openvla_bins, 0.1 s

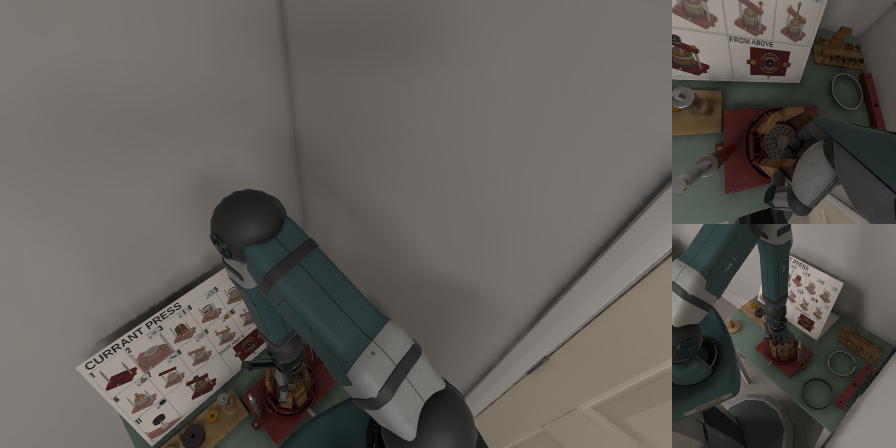R -128 436 835, -4 98 18, 2 -18 98, 8, tips 18 27 107, 19 56 108, 7 45 67. Base. Camera 1014, 0 -69 -72

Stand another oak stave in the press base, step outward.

128 128 129 128 128 128 14 128 128 128 128 128 128 128 128 128 128 128 128
